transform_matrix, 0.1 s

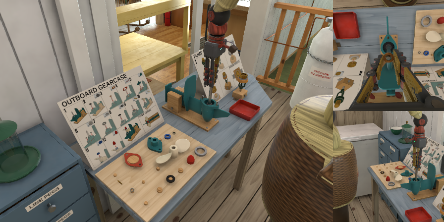R 582 -30 246, -1 -1 -100, -24 97 0, 26. Base. Camera -74 652 764, 67 -45 -60, -56 -83 0
matrix: -0.971 -0.238 -0.009 0.582 -0.238 0.971 -0.006 -0.030 0.010 -0.004 -1.000 0.246; gripper: 0.026
base: 0.000 0.000 0.000

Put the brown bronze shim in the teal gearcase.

matrix: -0.971 -0.238 -0.007 0.580 -0.238 0.971 -0.005 -0.030 0.008 -0.004 -1.000 0.231; gripper: 0.021
